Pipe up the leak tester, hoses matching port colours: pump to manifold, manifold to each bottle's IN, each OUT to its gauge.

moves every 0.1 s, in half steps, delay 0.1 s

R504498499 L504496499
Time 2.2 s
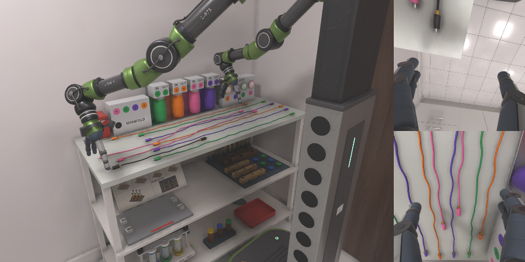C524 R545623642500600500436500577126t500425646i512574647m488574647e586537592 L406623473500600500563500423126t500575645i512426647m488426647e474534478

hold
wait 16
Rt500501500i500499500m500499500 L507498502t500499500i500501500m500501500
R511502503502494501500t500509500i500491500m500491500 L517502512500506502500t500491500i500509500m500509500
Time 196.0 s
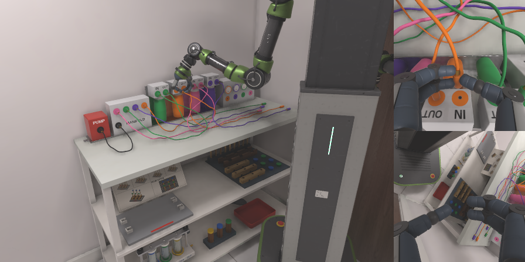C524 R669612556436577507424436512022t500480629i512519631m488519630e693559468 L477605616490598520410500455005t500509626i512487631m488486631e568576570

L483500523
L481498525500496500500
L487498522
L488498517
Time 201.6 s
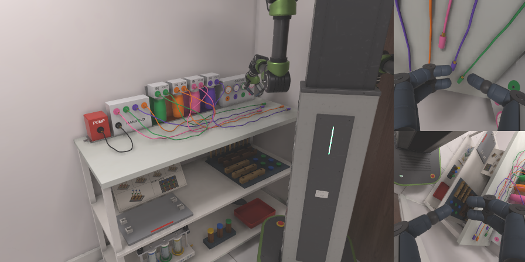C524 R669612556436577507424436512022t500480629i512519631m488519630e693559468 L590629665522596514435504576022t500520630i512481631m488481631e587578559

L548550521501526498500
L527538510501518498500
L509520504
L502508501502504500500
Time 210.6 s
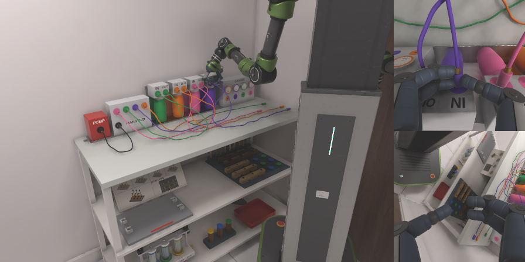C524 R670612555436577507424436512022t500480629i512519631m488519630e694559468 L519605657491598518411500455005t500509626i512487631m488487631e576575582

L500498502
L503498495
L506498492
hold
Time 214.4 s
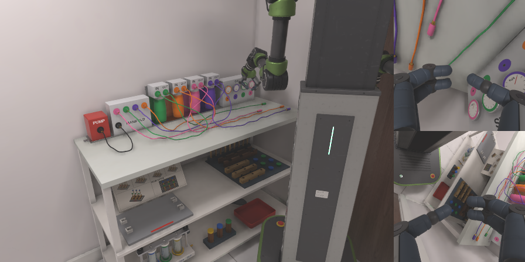C524 R669612556436577507424436512022t500480629i512519631m488519630e693559468 L584621672518597518421503561022t500520630i512481630m488481631e587578567

L583548545503544497500
L572546542503544497500
L562546536501544498500
L548546529501540498500
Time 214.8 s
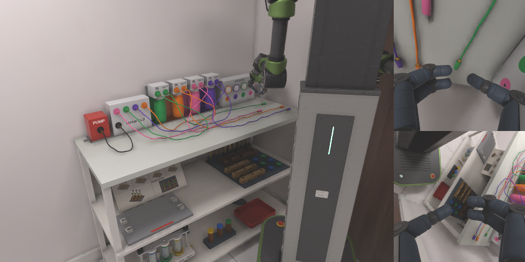C524 R669612556436577507424436512022t500480629i512519631m488519630e693559468 L598629680523596513440503580022t500520630i512481630m488481631e588577573

L534542522501536498500
L519536512501526498500
L510526506502518500500
L502516500500510500500
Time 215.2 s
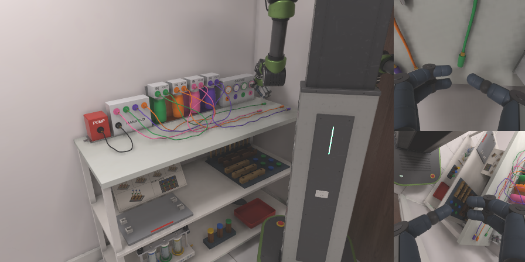C524 R669612556436577507424436512022t500480629i512519631m488519630e693559468 L604637684526596508458504591022t500520630i512481630m488481631e589576578

hold
L500500498
hold
hold
L498510500
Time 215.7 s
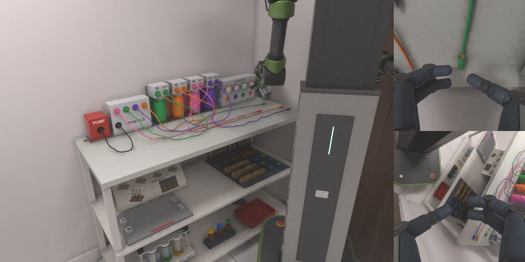C524 R669612556436577507424436512022t500480629i512519631m488519630e693559468 L605638684527596507461504592022t500520630i512481630m488481631e589576578

L498524500500498500500
L496536501500496500500
L498538499
L498534499
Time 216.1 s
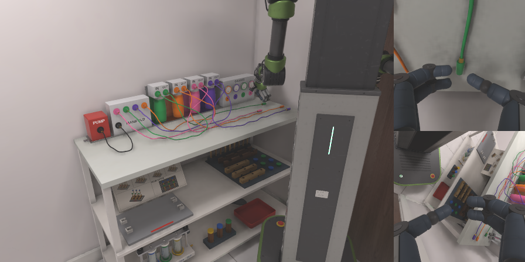C524 R669612556436577507424436512022t500480629i512519631m488519630e693559468 L604644684526596507459504591022t500520630i512481630m488481631e589576579

L500526498502498500500
L500520498
L500518498
L500512498
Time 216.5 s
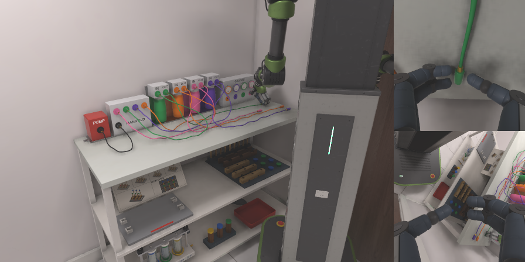C524 R669612556436577507424436512022t500480629i512519631m488519630e693559468 L604648684527596508459504591022t500520630i512481630m488481631e589576579

hold
hold
Lt500496500i500504500m500504500
Lt500495500m500505500
Lt500495500i500504500m500505500
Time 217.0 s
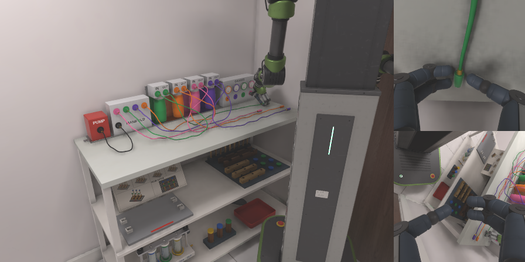C524 R669612556436577507424436512022t500480629i512519631m488519630e693559468 L604649684526596509459503591016t500517629i512483630m488484631e589576580

L500500498t500495500i500504501m500505500
Lt500495500i500504501m500505500
Lt500500501i500504501m500501500
Lt500501500i500502501
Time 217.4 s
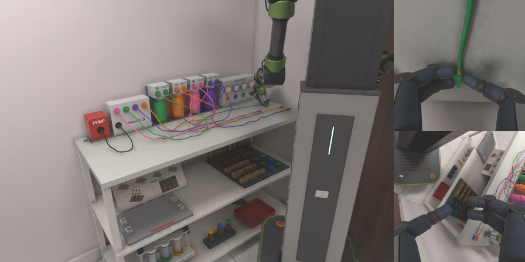C524 R669612556436577507424436512022t500480629i512519631m488519630e693559468 L604649684526596508459503591009t500513630i512487631m488487631e589576579

Lt500496497i500502499m500504498
Li500501499
hold
hold
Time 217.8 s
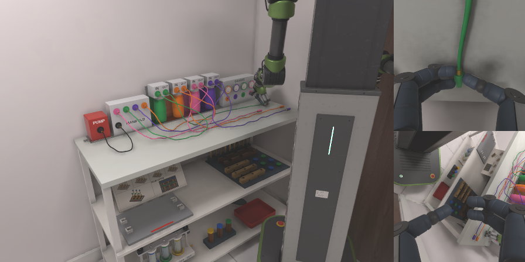C524 R669612556436577507424436512022t500480629i512519631m488519630e693559468 L604649684526596508459503591008t500513629i512487630m488488631e589576579

Li500502499
Lt500496498i500503499m500504498
Lt500495498m500505498
L500496498
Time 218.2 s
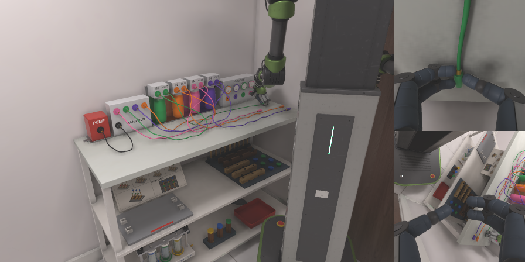C524 R669612556436577507424436512022t500480629i512519631m488519630e693559468 L604649684527596508459503591008t500512629i512487630m488487631e589576580

L500482498500496500500t500494497i500504498m500506497
L498464499500492500500
L496450499500480502500t500494497i500505497m500507496
L494448499500470502500t500493496
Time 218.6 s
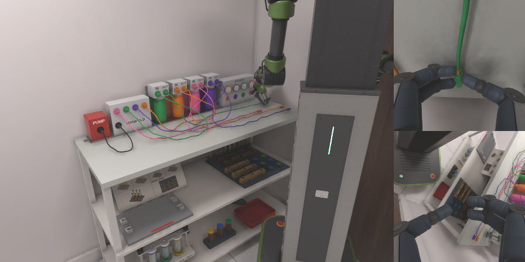C524 R669612556436577506424436512022t500480629i512519631m488519630e693559468 L604644684526596510454503589007t500512628i512487630m488487631e589576578

L492456500500460502500
L490468500502456501500t500492496i500506497m500508496
L488478501500454502500
L486482503500454502500t500492495i500507496m500509495
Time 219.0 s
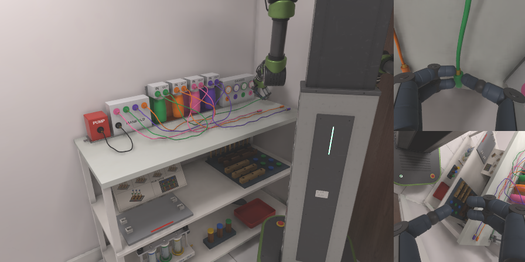C524 R669612556436577507424436512022t500480629i512519631m488519630e693559468 L602638684522596516433502574007t500511628i512487630m488487631e589576577

L485486506500452502500
L485490506500452502500t500491495i500508496m500510495
L483492506499452502500
L483494506499454502500t500490494i500509495m500511494
